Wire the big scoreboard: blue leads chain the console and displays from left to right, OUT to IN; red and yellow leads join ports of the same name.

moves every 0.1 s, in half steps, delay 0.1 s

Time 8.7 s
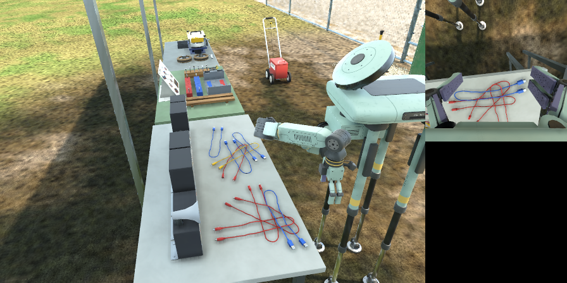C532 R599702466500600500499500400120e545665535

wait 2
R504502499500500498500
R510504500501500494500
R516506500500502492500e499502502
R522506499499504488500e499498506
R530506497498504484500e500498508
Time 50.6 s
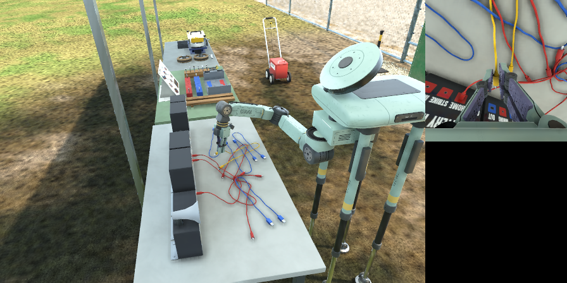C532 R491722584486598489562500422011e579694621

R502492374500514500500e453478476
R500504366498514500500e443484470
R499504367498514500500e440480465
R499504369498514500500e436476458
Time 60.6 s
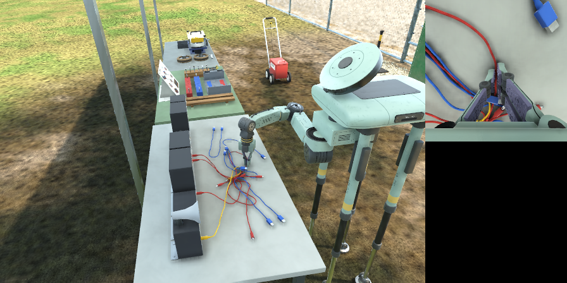C532 R528741576500600500593500463003e601692626

R518498547500496500500
R516498550500496500500
R516496550500494500500
R517498545e534498498
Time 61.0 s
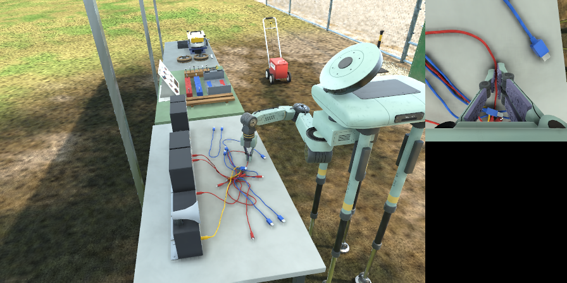C532 R532740586500600499594500466003e610694627

R513498538502496500500e532480496
R508498523e520480497
Re506492499
hold
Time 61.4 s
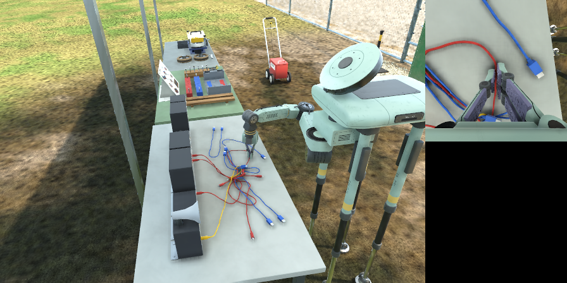C532 R534740593500600500595500469003e617693626

hold
hold
hold
hold
hold
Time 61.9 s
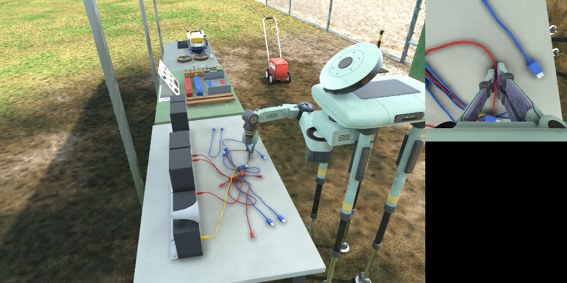C532 R534740593500600500595500469003e617692626

R499500515500498500500
R497500530500494500500
R497500540500492500500
R496500544500492500500
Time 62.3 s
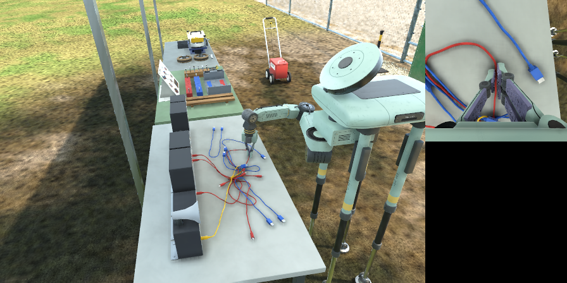C532 R534740597500600500596500472003e618693626

R496500544500492500500e506500499
R494502545500492500500e506496499
R496500542502492500500
R496500542502492500500
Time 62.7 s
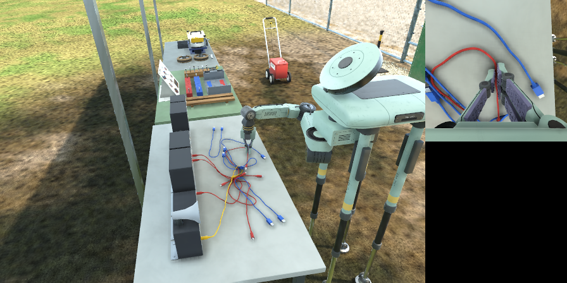C532 R533740606500600499597500477003e619694626

R495500540500492500500
R495500532500494500500
R498500519
hold
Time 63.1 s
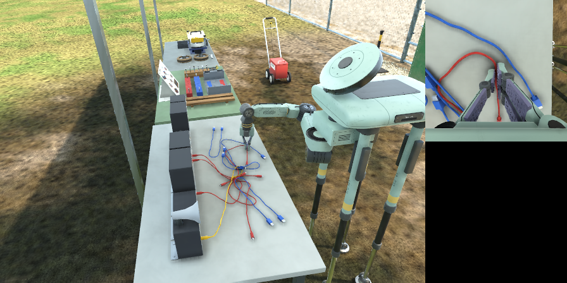C532 R532740613500600499598500482003e620695626

hold
hold
hold
hold
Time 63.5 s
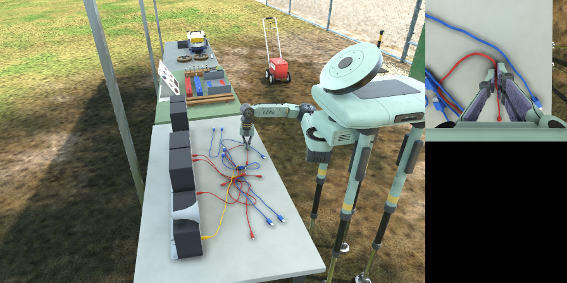C532 R532740614500600500598500482003e620695626

hold
hold
hold
hold
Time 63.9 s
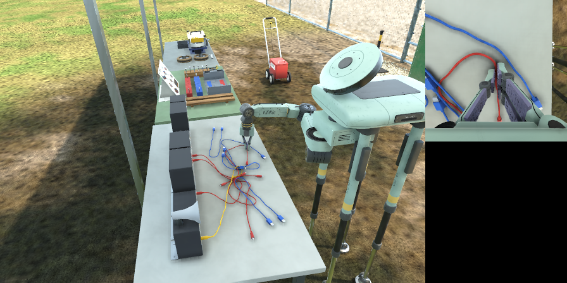C532 R532740614500600500598500482003e620695626

R500502500500500500512
R500500500
R500484498500502500500e505470497
R499460496498508500510e504444493
R494432483498518500500e496434491
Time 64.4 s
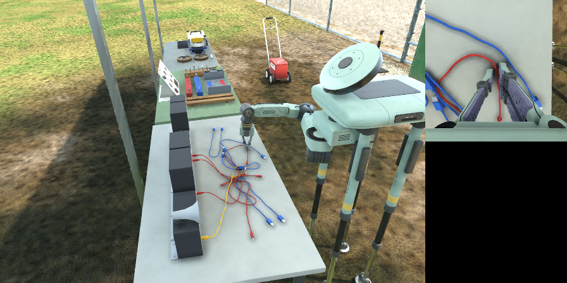C532 R532739614500600500598500482014e620693626

R487418464497526503500e487442491
R475432430495534503500e473452492
R466462403492538502505e459462493
R461486388494540501500e447470494
